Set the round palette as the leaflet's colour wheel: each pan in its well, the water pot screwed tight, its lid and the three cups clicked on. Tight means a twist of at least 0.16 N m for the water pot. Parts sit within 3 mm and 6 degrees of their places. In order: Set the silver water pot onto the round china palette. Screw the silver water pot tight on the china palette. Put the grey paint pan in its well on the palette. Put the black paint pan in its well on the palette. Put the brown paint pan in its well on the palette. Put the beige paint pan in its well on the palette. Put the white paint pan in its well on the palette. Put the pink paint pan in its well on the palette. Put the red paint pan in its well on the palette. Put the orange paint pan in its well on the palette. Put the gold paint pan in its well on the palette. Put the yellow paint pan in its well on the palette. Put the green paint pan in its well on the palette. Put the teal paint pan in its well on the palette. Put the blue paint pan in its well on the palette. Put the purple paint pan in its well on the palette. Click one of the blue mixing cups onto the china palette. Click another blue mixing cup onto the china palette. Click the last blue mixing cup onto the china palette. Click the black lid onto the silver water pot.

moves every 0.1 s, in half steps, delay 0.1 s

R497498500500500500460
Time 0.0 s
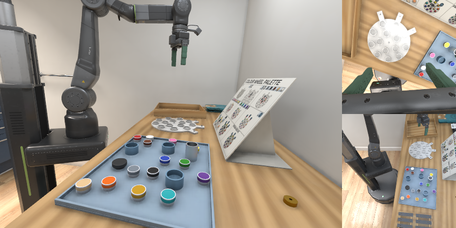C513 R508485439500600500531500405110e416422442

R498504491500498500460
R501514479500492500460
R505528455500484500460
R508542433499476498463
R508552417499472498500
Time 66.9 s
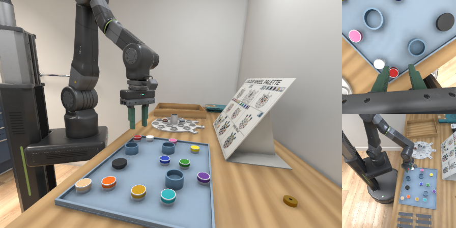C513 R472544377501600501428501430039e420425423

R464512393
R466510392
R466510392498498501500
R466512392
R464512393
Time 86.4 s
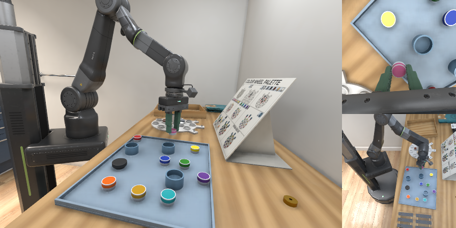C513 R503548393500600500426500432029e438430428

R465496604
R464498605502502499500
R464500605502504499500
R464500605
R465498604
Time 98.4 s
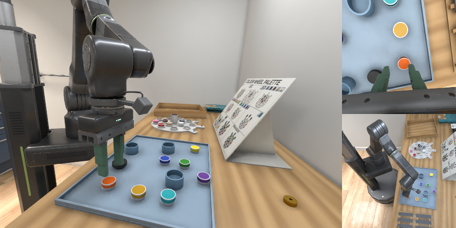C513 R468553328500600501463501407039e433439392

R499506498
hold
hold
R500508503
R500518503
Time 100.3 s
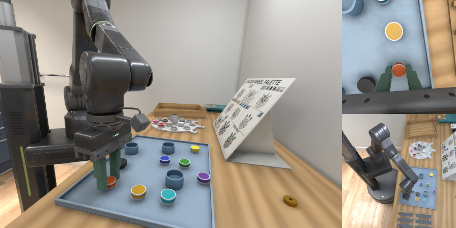C513 R468558327500600500463500407029e434440390

R500468500
R500464500
R498468501
R498480501
hold
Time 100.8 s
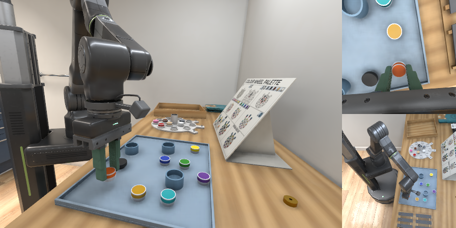C513 R468551327500600500463500407029e432438393

hold
hold
hold
R504488515
R509478531
R522476559
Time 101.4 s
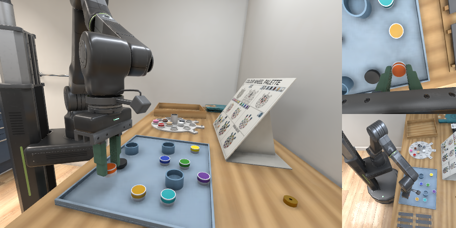C513 R469549330500600500463500407029e431436396

R531486585
R540492599
R539496601
R539498601
R539500601
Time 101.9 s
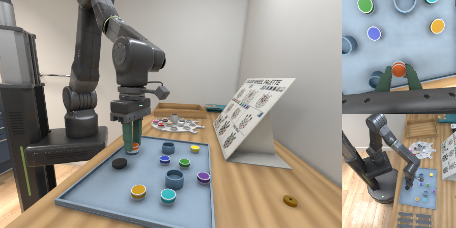C513 R478547354500600500463500407029e431431410

R539500601
R539498601
R539498601
R538498603
R538500600
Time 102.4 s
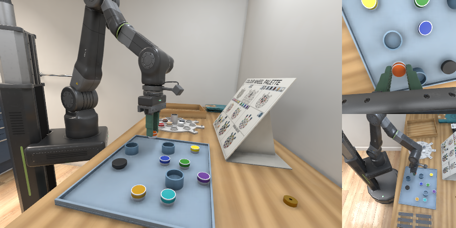C513 R489547381500600500463500407029e431428423

R538500600
R539498601
R539498601
R539498601
R538500600
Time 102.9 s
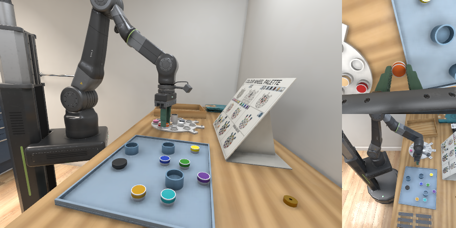C513 R499547408500600500463500407029e433428433

R537502595
R534504588
R527510566
R515518542
R508526519
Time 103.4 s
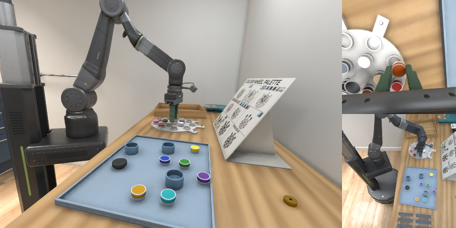C513 R506550428500600500463500407029e438430441

R502530506
R500526500
R497520500
R497516500
R497514500
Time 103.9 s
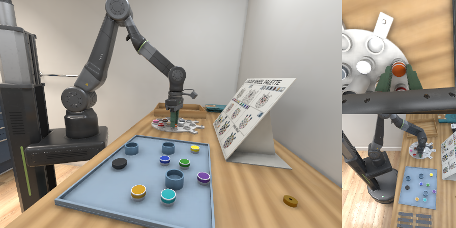C513 R507556429500600500463500407029e443432441

hold
hold
R497500500500500500514
R497500500500500500510
hold
hold
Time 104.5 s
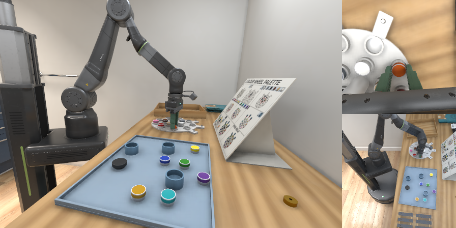C513 R507557429500600500463500407042e443432441

hold
R500498500
R500496500
R499482498
R497466490
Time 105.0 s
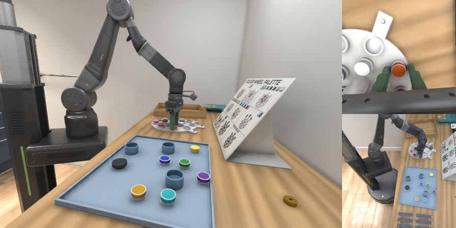C513 R507556429500600500463500407039e442432441

R491462459
R483470424500502500500
R477480403
R476490399
R478496398
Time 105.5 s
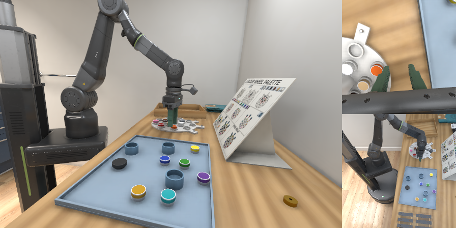C513 R503549409500600501462501407039e438430433

R478500398
R475500397
R475500397
R478498398497502500500
R478498398
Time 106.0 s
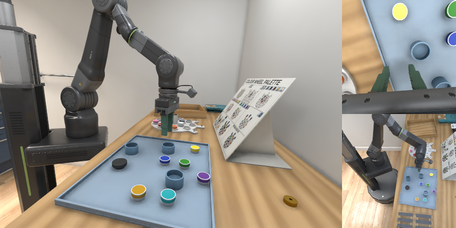C513 R498549382500600501462501408039e438431421

R476498399
R476500399
R476500399
R476498399
R476498399
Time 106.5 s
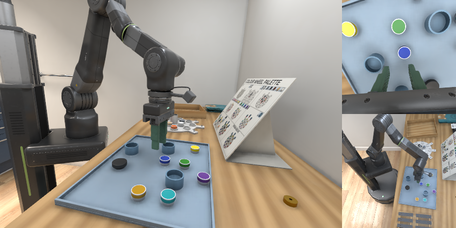C513 R492549354500600500461500408039e440436408

R476498399
R476500399498502501500
R477500401
R481508408
R482516422
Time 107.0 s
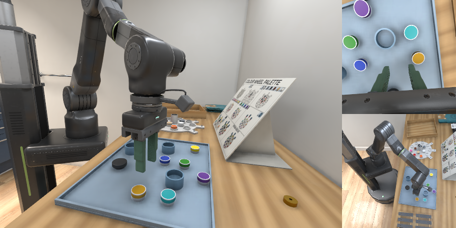C513 R487551325500600500461500408039e442443392

R487520452
R494520479
R499512496
hold
R498498501
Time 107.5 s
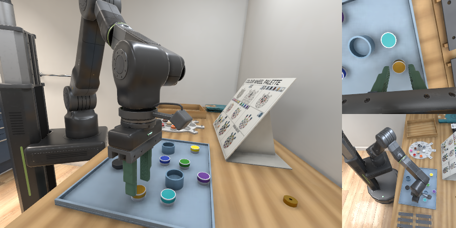C513 R485554320500600500461500408039e443447387

hold
R498500501
R498508501
R500516503
R500518503
R500514503
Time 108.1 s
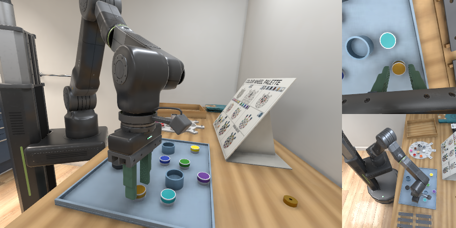C513 R486557320500600500461500408039e444448387

R498508501
hold
hold
hold
R498498501500500500461
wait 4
